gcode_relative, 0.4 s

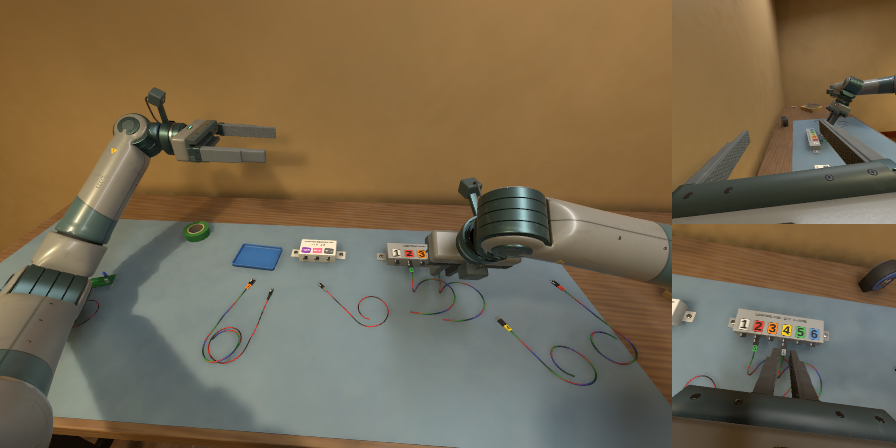R 566 -115 39, 49 7 -87, 14 -99 0, 20. L 670 285 234, 24 -97 -7, -97 -24 4, 128. Camera 140 19 470, 76 16 -62, 21 -98 0

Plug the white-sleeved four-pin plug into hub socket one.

T1 G91 G1 X0.7 Y0.0 Z-12.9
